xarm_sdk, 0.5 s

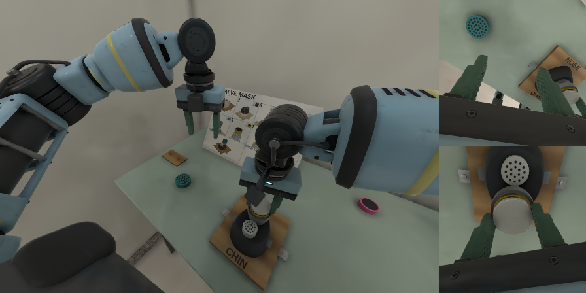R 445 43 118, 0 0 -100, -11 99 -1, 48. L 514 245 232, 0 0 -100, 23 -97 0, 63. Base. Camera 215 40 448, 71 37 -60, 46 -89 0
right.set_servo_cartesian([445.0, 42.7, 118.4, -179.7, 0.1, -173.7])
right.set_gripper_position(368)
left.set_servo_cartesian([514.0, 244.8, 232.3, -179.9, 0.1, 13.4])
left.set_gripper_position(488)
base.move(0.0, 0.0, 0.0)

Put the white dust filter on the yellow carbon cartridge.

right.set_servo_cartesian([445.0, 42.7, 115.4, -179.7, 0.2, -173.7])
right.set_gripper_position(293)
base.move(0.0, -0.1, 0.0)
